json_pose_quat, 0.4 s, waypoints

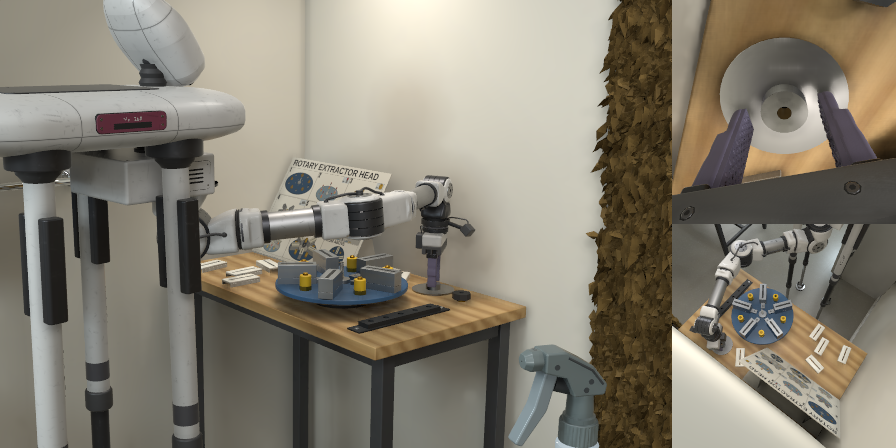R 877 -141 28, 0 0 -100, -86 -51 0, 52. Base. Camera -824 -1472 595, 70 69 -20, 70 -71 1
{"arm": {"position": [0.877, -0.141, 0.028], "rotation": [0.000, -0.868, 0.497, 0.000], "gripper": 0.052}, "base": [0.000, 0.000, 0.000]}

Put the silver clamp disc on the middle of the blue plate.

{"arm": {"position": [0.877, -0.141, 0.017], "rotation": [0.001, -0.868, 0.497, 0.000], "gripper": 0.012}}
